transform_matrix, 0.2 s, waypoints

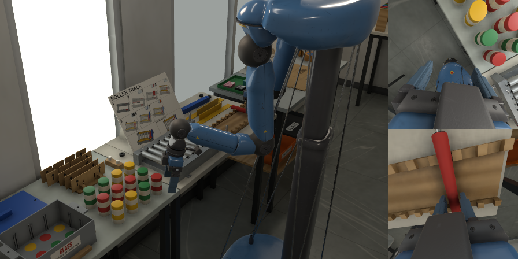R 361 -550 38, 0 0 -100, -12 -99 0, 33. L 301 401 148, 13 11 -99, 64 -77 0, 94. Base. Camera -411 1544 1081, 42 -78 -47, -88 -48 2
right matrix: 0.993 -0.117 -0.004 0.361 -0.117 -0.993 0.005 -0.550 -0.004 -0.004 -1.000 0.038; gripper: 0.033
left matrix: 0.760 0.636 0.130 0.301 0.627 -0.771 0.108 0.401 0.169 0.000 -0.986 0.148; gripper: 0.094
base: 0.000 0.000 0.000

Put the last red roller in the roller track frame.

right matrix: 0.993 -0.117 -0.002 0.361 -0.117 -0.993 0.002 -0.550 -0.002 -0.002 -1.000 0.029
left matrix: 0.760 0.636 0.130 0.302 0.627 -0.771 0.108 0.401 0.169 0.000 -0.986 0.148
